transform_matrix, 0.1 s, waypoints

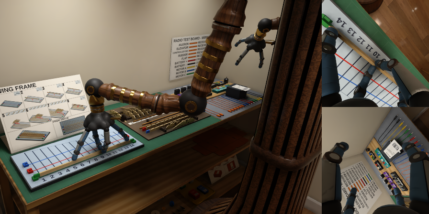R 484 -593 1093, 49 -41 -77, 12 90 -41, 195, tips 0 -110 179, 109 0 179, 0 109 179, -109 0 179. L 460 548 801, -16 0 -99, -99 0 16, 1, tips 0 10 178, 133 0 167, 0 -10 178, -132 0 169. Base. Camera -477 1078 1483, 67 -62 -40, -66 -75 5
right matrix: -0.862 0.115 0.493 0.484 -0.115 0.903 -0.413 -0.593 -0.493 -0.413 -0.766 1.093; gripper: 0.195; thumb: 0.000 -0.110 0.179; index: 0.109 0.000 0.179; middle: 0.000 0.109 0.179; ring: -0.109 0.000 0.179
left matrix: -0.005 -0.987 -0.160 0.460 -1.000 0.005 0.004 0.548 -0.003 0.160 -0.987 0.801; gripper: 0.001; thumb: 0.000 0.010 0.178; index: 0.133 0.000 0.167; middle: 0.000 -0.010 0.178; ring: -0.132 0.000 0.169
base: 0.000 0.000 0.000

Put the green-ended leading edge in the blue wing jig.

right matrix: -0.866 0.112 0.487 0.485 -0.117 0.902 -0.415 -0.592 -0.486 -0.416 -0.768 1.092
left matrix: -0.005 -0.996 -0.087 0.460 -1.000 0.004 0.005 0.549 -0.005 0.087 -0.996 0.798; gripper: 0.000; thumb: 0.000 -0.020 0.155; index: 0.126 0.000 0.172; middle: 0.000 0.031 0.141; ring: -0.124 0.000 0.174
base: 0.000 -0.001 0.000
